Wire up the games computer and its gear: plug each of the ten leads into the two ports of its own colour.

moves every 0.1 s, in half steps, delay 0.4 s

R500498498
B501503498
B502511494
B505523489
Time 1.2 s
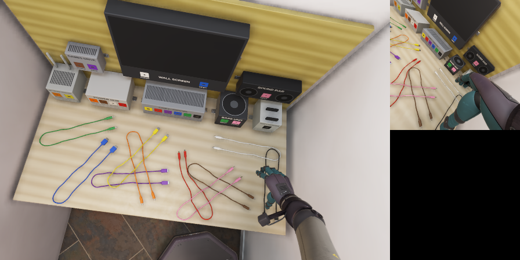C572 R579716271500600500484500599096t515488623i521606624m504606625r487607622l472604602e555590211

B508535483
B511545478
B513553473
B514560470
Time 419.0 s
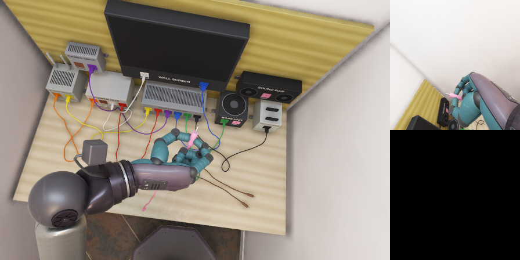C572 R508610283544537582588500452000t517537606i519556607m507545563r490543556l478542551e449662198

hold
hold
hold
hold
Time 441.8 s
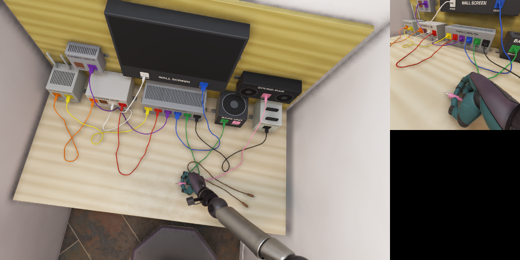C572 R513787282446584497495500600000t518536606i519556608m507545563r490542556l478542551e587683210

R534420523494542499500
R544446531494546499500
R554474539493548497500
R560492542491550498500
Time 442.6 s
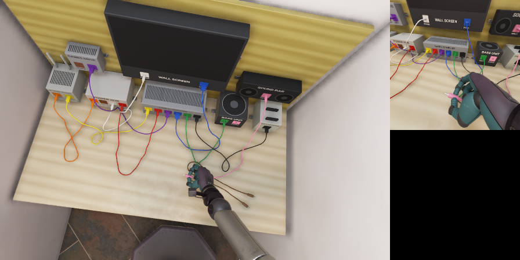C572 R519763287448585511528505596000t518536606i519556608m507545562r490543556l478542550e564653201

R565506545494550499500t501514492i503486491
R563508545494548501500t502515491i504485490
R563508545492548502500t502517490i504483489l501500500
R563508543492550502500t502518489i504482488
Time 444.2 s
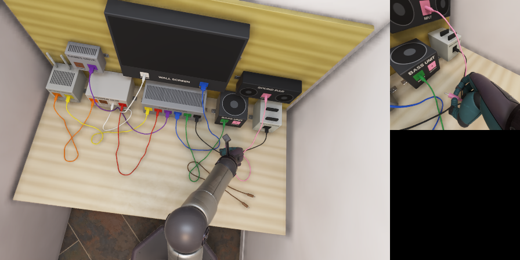C572 R561768319474587542596521518000t518536606i519556609m507545563r490543556l478542551e507656242

R517528558498514500500i501491494
R510522547500510500500l501500500
R506514529t501508496
hold
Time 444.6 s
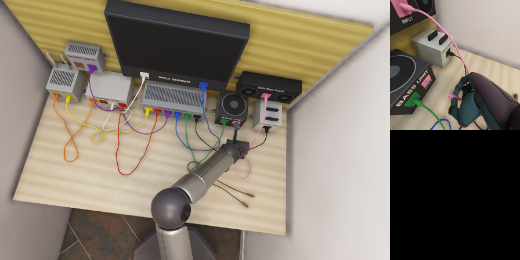C572 R569771329481587545597524496000t518536606i519556609m507545562r490543555l478542550e499670253

hold
hold
hold
hold
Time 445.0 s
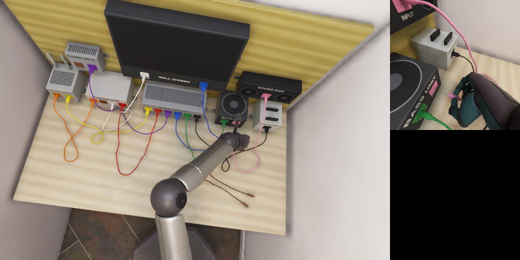C572 R572775337484587546596524489000t518536606i519556608m507545563r490543556l478542551e498681260

R502498498
R503498497
hold
hold
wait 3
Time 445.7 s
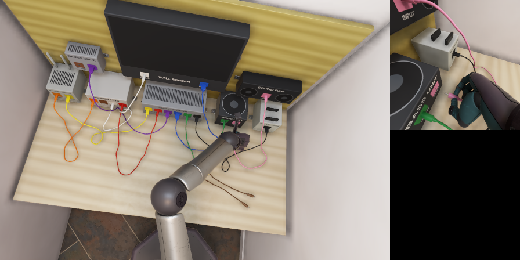C572 R572775338484587546596524489000t518536606i519556608m507545563r490543556l478542551e498681260

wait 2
R502500508498500500500
R502502518497500503500
R503502524
R504502526
R505500521
R504498518
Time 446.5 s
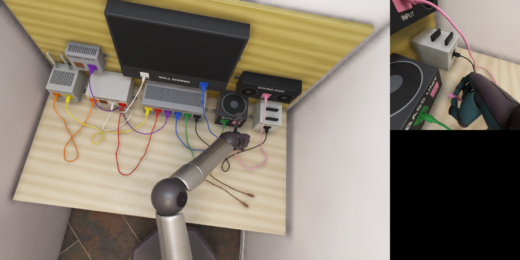C572 R572775338484587546596524489000t518536606i519556608m507545563r490543556l478542551e499681260

R503498512
hold
hold
hold
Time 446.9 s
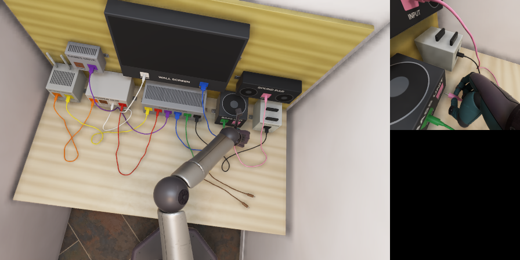C572 R572776342483588545596525488000t518536606i519556608m507545563r490543556l478542551e500685262

hold
hold
hold
hold
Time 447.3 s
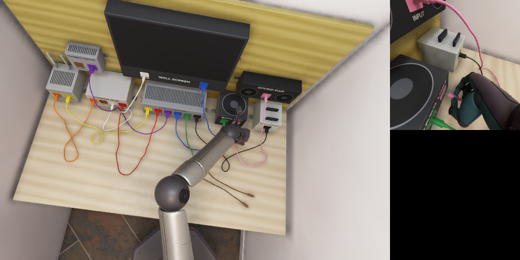C572 R573776344483588545596525488000t518536606i519556608m507545563r490543556l478542551e501686262

R503500503
R504500507500500498500
R505498511
R502496510502500500500
R501496506
hold
R500496500502500500500
hold
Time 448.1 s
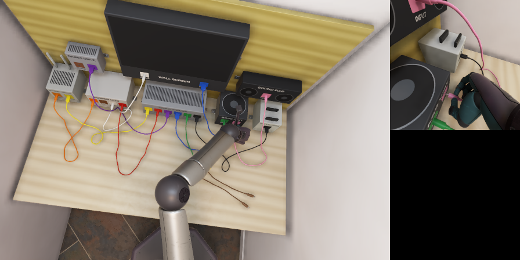C572 R573776345484588545596524488000t518536606i519556608m507545563r490543556l478542551e501687263

hold
R502498498
hold
hold
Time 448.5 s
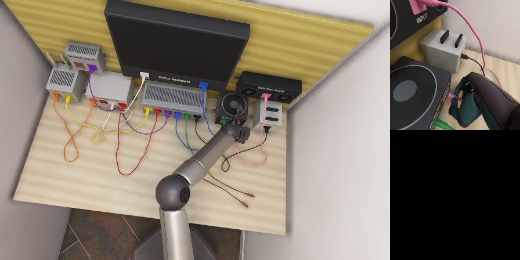C572 R573776346483587546596524488000t518536606i519556608m507545563r490543556l478542551e501687263

R500498502
R501498506
R502500510
R500500510t501510495
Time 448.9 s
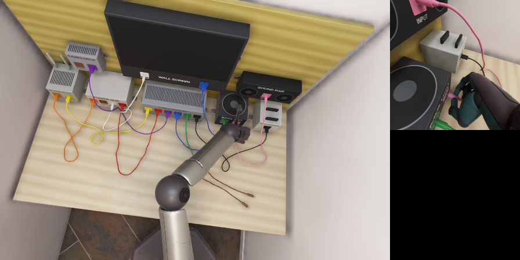C572 R573776346484587546596524488000t518536606i519556608m507545563r490543556l478542551e501687263

R501500512t501511494i502489493
R501498512t502513493i503487492
R501498514500498500500t502515492i502485490
R499498515t502517490i500484488
Rt504518489i504483487
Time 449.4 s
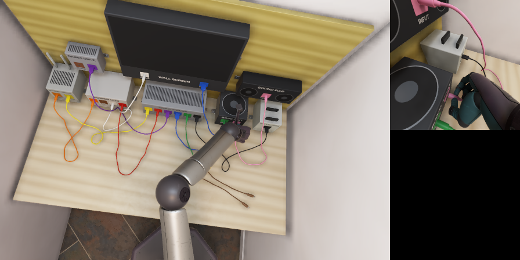C572 R573776347484587546596524488000t517536606i519556608m507545563r490543556l478542551e501688263

R500500508i504483488
hold
hold
hold
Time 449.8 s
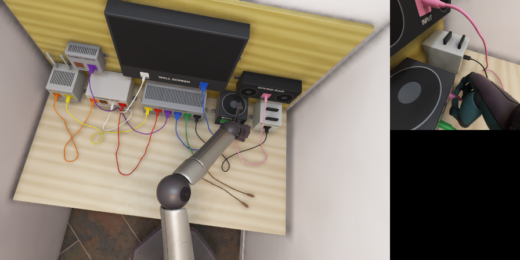C572 R573776348484588545596524488000t516536606i519556608m507545563r490543556l478542551e502689264

R501500504t502509496i502490495
R500500502t501500500i500499500
Rt500498500i500502500
R500500500t500496500i499504500
Rt500495501i499505500
R501500496
Rt501500500i500503500m500499503r500499502l500499501
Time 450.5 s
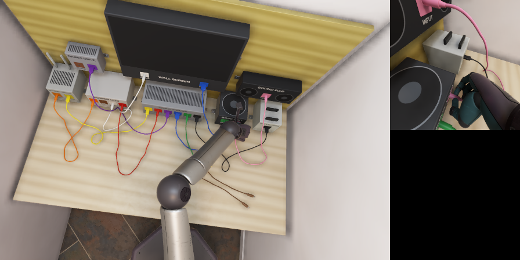C572 R573776348484588545596524489000t516536606i519556608m507545563r490543556l478542551e502689264

R503496493m500499507r500496504l501497503
R504486489m500498507r500499505l500499504
R504474479t501500500m500500506r500499503l500499503
R502468463500504500500m500500505r500501505l501499506
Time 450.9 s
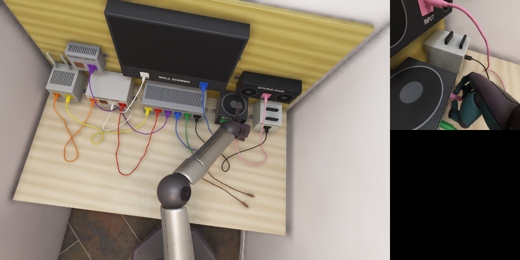C572 R573776349483588545596524489007t515531606i518561608m507545563r490543556l478542551e502689264

R498466443500508500500
R492468418502516498500
R489468394501524496500r500500502
R489472377501532494500
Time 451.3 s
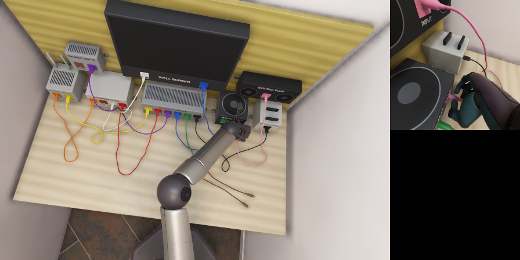C572 R574774348483587546596524489006t517532606i518562608m507543570r490541560l478540554e502687263

R490476373501540494500r500499501
R495482384501546494500r500499501
R499490402501550494500
R505496419498550492500
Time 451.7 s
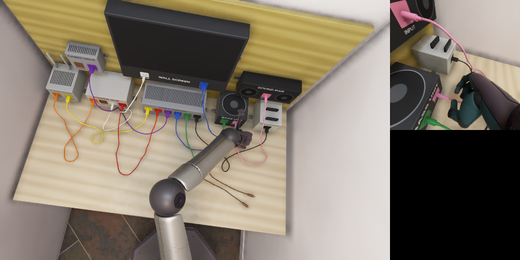C572 R573769337487587547596523483006t517531606i518563608m507543574r490541565l479539559e496679258

R508502433498550492500
R509504441498550492500
R510504443498550492500
R510504444498550492500
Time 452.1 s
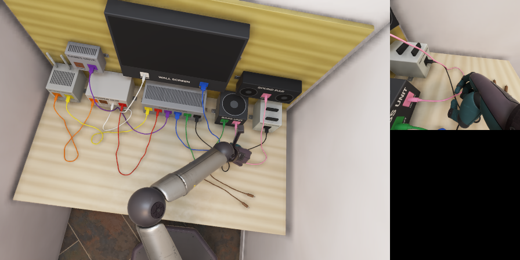C572 R572766318502587549590520461006t517531606i518563608m507543574r490540566l479539559e483677253

R510504444496550493500
R510506444496552493500
R510506444496550493500
R510506444496550493500
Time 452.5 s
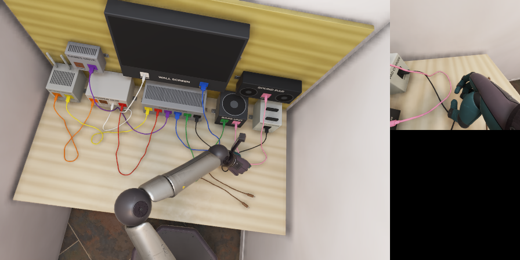C572 R574767308518587546576517438006t517531606i518563608m507543574r490540566l479539559e474685253

R513504446497550495500
R513504446495550495500
R513506446495550495500e517542521
R513506446493550495500e521542522
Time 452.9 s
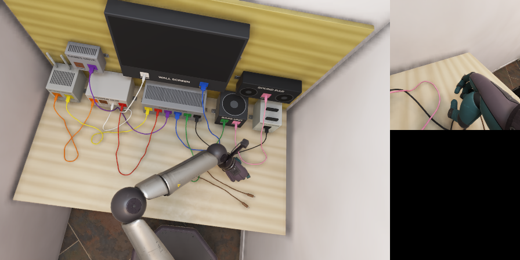C572 R576768299534587537557512418006t517531606i518563608m507543574r490540566l479539559e470694255

R515506446495550495500
R513506446493550495500
R513508448493550495500
R514514450493550497500
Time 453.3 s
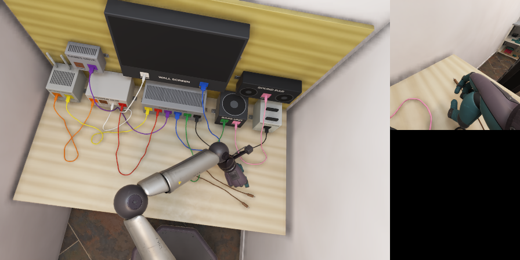C572 R578768290545586524533509406006t517531606i518563608m507543574r490540566l479539559e471700258

R512522454493550497500
R510536463494546499500
R508546474494542499500
R507548484496532499500
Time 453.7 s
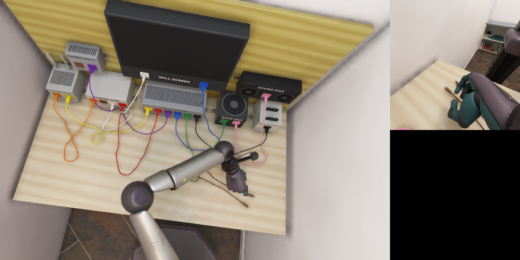C572 R580769281552585507506505400006t517531606i518563608m507543574r490540566l479539559e476706261

R504544491498524498500
R501530496
hold
hold
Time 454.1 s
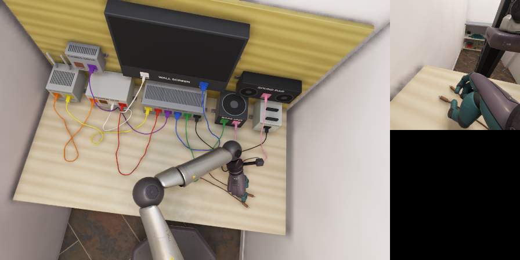C572 R582774274553584490480501402006t517531606i518563608m507543574r490540566l479539559e484711265

hold
hold
hold
hold
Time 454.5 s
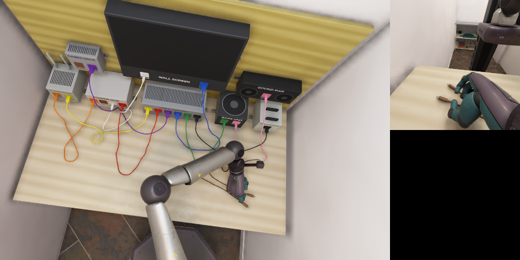C572 R582780273552584484470500405006t517531606i518563608m507543574r490540566l479539559e488715267

hold
R513508495
R526518490
R538528487
R542534487
R534532488500502500500
R523530491
R513526493
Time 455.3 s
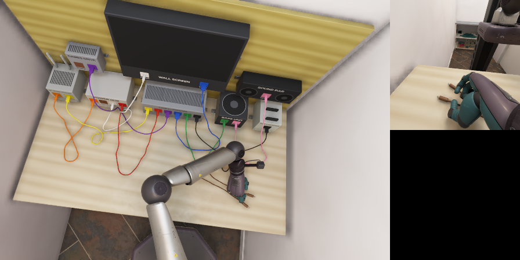C572 R583781272552584484469500405006t517531606i518563608m507543574r490540566l479539559e489716267

R507524496
R505516497
hold
R502502498
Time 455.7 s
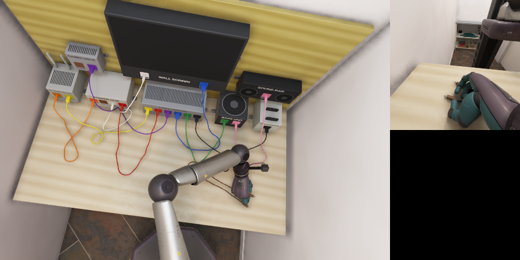C572 R589786271552584483469500405006t517531606i518563608m507543574r490540566l479539559e494719269

Rt500505501i500495500
R502502498
Rt500504500i500495500
hold
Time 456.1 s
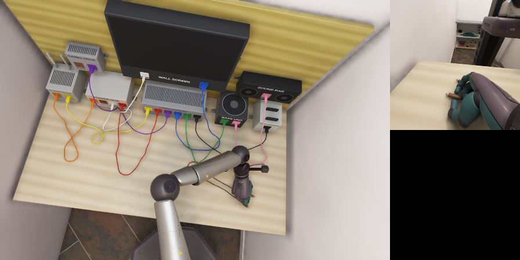C572 R590789270552584483469500405006t517531606i518562608m507543574r490540566l479539559e495720269

Rt500503497i501494496m500500499r500500499l500500499
Rt502511493i503487492m500500497r500500497l500500498
Rt502516490i504483489l501500497
Rm500500497r500500497
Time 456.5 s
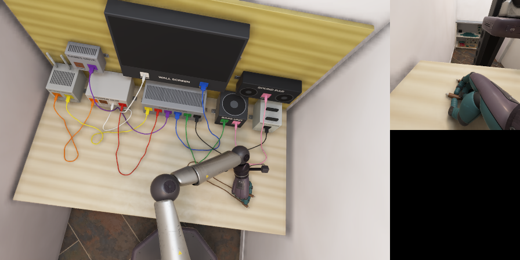C572 R590789270552584483469500405001t518535607i518559608m507543574r490540566l479539559e495720269

R500502500500500500500t502517491i504483490m500500497r500500497l501501497
Rm500500497r500500497
Rt502516490m500500497r500500497l500500498
Rm500500497r500500497l500500498
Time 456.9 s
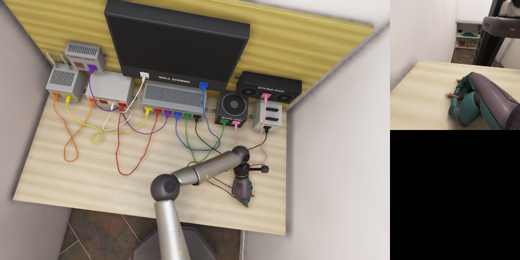C572 R590790270551584483469500405000t518536605i519557607m507543571r490540564l479539557e495720269

hold
Rm500500497r500501497l500501498
hold
R502496498
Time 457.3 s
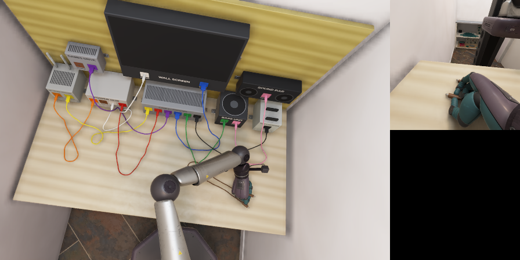C572 R590789270551584483469500405000t518536606i519556608m507544568r490540561l479540554e495720269

R502484498m500501499r500501499l500501499e496496499
R500466498500496500500e489490498
R499448496500492498500t502513492i503487491m500501499r499501499l500501499
R496428493499486496500t501508495i502491494m500501498r499501499l500501499
R494404491499480494500t501507496i502492495m500501499
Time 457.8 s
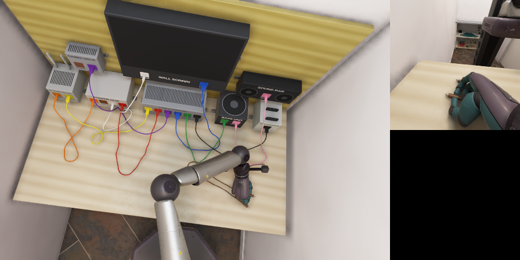C572 R590789270551584483469500405000t518536606i519556608m507544564r490541557l479540552e495720269

R491380488498474492500r500501499
R489364486498468490500
R488356484498466490500
R490352484498466490500e427434457
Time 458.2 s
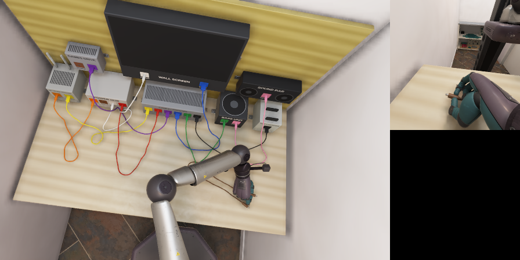C572 R590781270553583485473500404000t518536606i519556608m507545562r490542556l478542551e492718268

R490350484500466490500t501509495i501491494e430434452
R490350484500466490500t501511494i501489493
R490350484500466490500t501513493i502488492
R488352484500466490500t501515492i501486491
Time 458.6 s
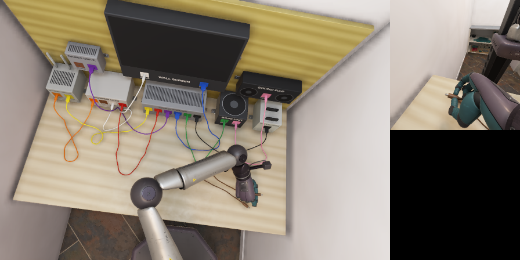C572 R588760269559581494490500400000t518535606i520556608m507545562r490543555l478542550e481707264

R482354485501464487500t502516490i500484489
R473356488501464487500t503517490
R459358491503462487500t503515491i502485490
R447364493504462489500t503517490i503484489
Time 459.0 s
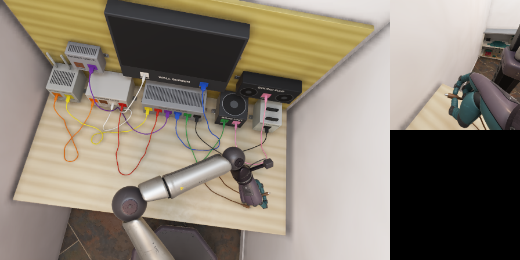C572 R587736267563578506509500400000t517536606i520556608m507545562r490543555l478542550e471696256

R432372497504464489500
R416382502504464491500
R401396506504466491500
R388410510504468491500
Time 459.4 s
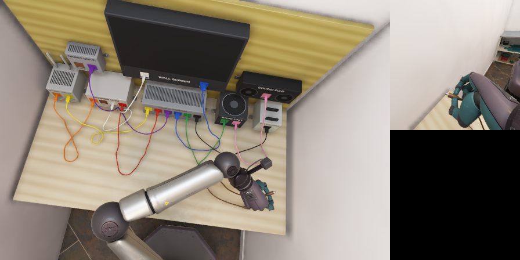C572 R582712266565573520530500404000t517536606i519556608m507545562r490543555l478542550e461685244

R378426515505470493500
R369440519505472493500
R364454522505474495500
R362466522505476495500
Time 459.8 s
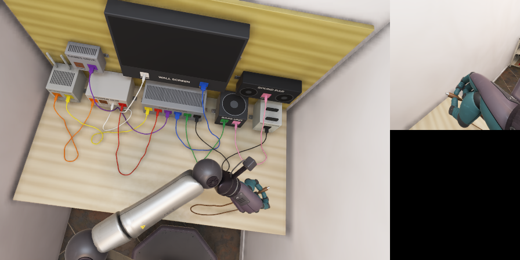C572 R568693267563569535548500412000t518536606i519556608m507545562r490543555l478542550e450678227

R360474525505478495500t502515491i503486490
R358478525503478495500t503517490i504484489e465532424
R356480526503480495500t502515491i503486490e472528430
R356480526503480497500i503485490e478526437
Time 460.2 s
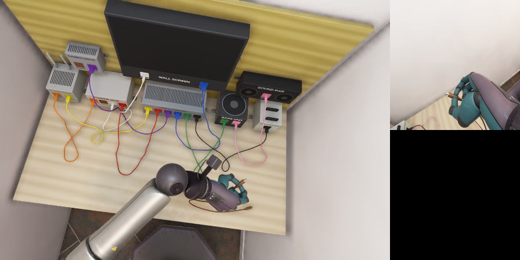C572 R547684271560566546561500421000t518536606i519556608m507545562r490543555l478542550e440680211

R358480525503480497500t503517490i504484489
R358480525503478497500
R358480525505478497500
R358480525505478497500
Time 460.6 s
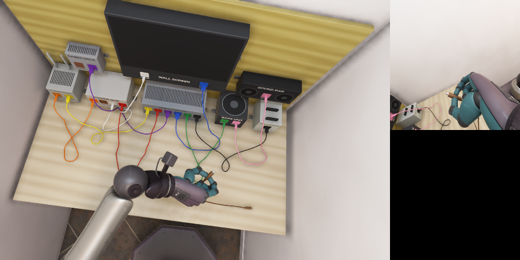C572 R523680275556563554570499429000t518536606i519556608m507545562r490543555l478542550e434686198

R364482526505480497500t502515491i503486490
R376484523503482497500t502513493i503487492
R396486519504484499500t502514492i503486491
R421488513502488500500t502513493i503487492
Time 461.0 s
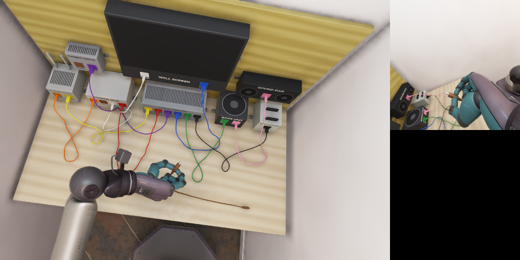C572 R500677280550560562578499437000t518536606i519556608m507545562r490543555l478542550e431690191

R451492509t502511494i503489493r500501500
R476494503500496500500t501507497i501493496
Rt501507496
hold
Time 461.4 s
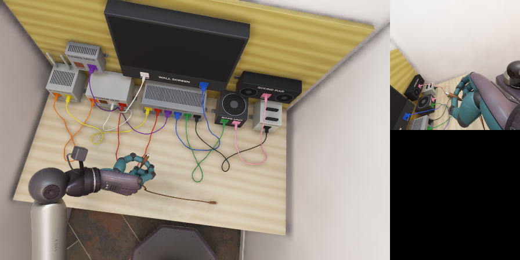C572 R480674284545558568583499445000t518536606i519556608m507545562r490543555l478542550e430692188

hold
hold
hold
R504500499
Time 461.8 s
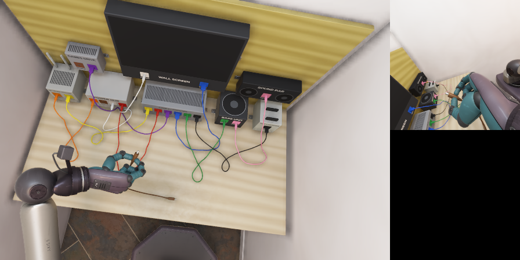C572 R475674285544558569585499447000t518536606i519556608m507545562r490543555l478542550e430692188

hold
hold
hold
hold
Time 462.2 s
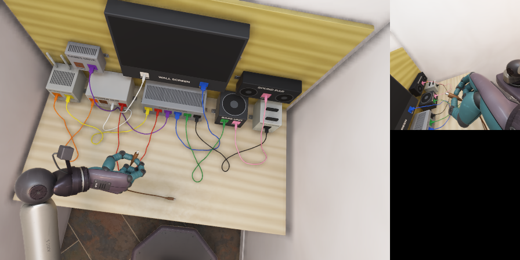C572 R475673285543558569585499447000t518536606i519556608m507545562r490543555l478542550e430692188

hold
hold
hold
hold
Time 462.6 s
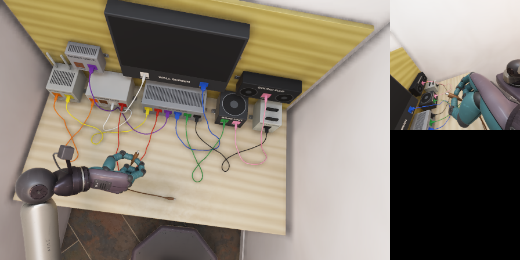C572 R475674285543558569585499447000t518536606i519556608m507545562r490543555l478542550e430692188

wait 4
R503514503498498502500
R505534511497496503500
R507562521493492506500
R508586529490488508500
R510608535486484511500
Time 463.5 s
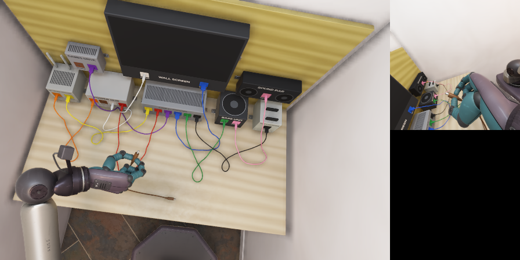C572 R475674285543558569585499447000t518536606i519556608m507545562r490543555l478542550e430692188

R509624541482482512500
R509632543482482510500t501508496i502492495
R510634545480482511500t501510495i502490494
R510634545480482511500t501512494i502489493
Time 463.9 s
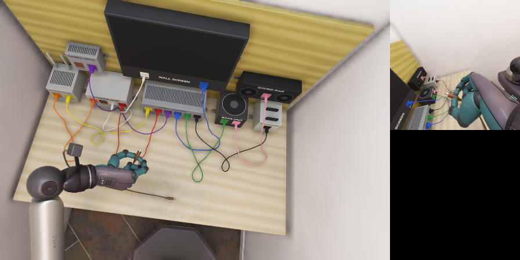C572 R476684289539562568587500451000t518536606i519556608m507545562r490543555l478542550e429694187

R510634545480480511500t502514492i503487491
R509634543480480511500t502515491i502485490
R509634543482480510500t503517490i500484489
R510634545479482509500
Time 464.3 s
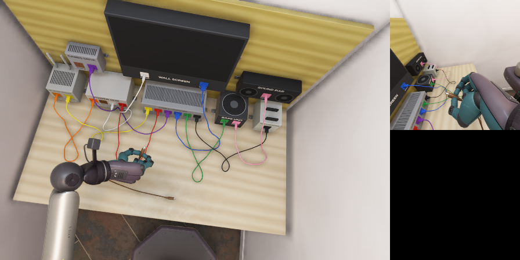C572 R476705296528571565591501460000t518536606i519556608m507545562r490543555l478542550e429696188

R510632545481482508500e500522547
R509624541481482508500e501526549
R508608535483484508500e502524545
R508584527487488505500e504514538
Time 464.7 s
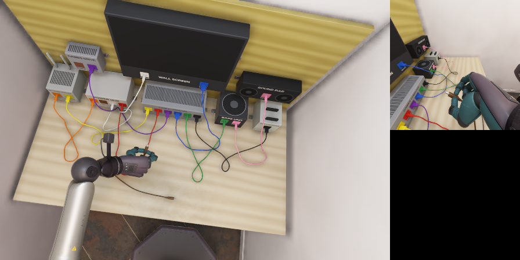C572 R477727303517579559595502470000t518536606i519556608m507545562r490543555l478542550e428698192

R506560519491492504500e504508528
R504534509
Rt502512493i503487492
R500504500t501508496i501491495
